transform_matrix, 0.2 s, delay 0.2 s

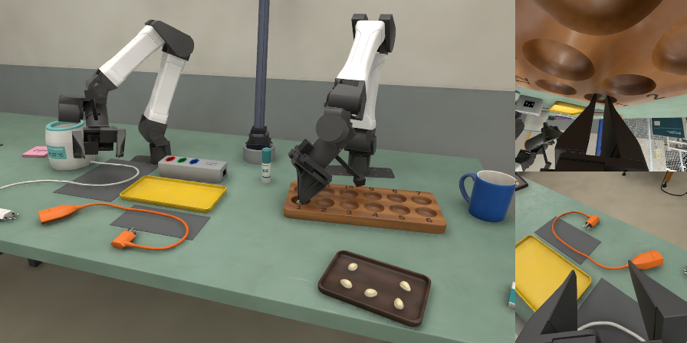R 300 -346 120, 74 39 -54, 54 -83 14, 75. L 299 148 29, 15 -62 -77, 98 22 1, 14. Camera 1087 152 457, -90 -13 -42, -14 99 -1
right matrix: 0.394 0.540 0.744 0.300 0.399 -0.829 0.391 -0.346 0.828 0.143 -0.542 0.120; gripper: 0.075
left matrix: -0.164 0.975 0.148 0.299 0.752 0.221 -0.621 0.148 -0.639 0.009 -0.769 0.029; gripper: 0.014

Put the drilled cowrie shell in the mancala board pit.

left matrix: -0.164 0.975 0.148 0.299 0.752 0.221 -0.621 0.147 -0.639 0.009 -0.769 0.025; gripper: 0.013
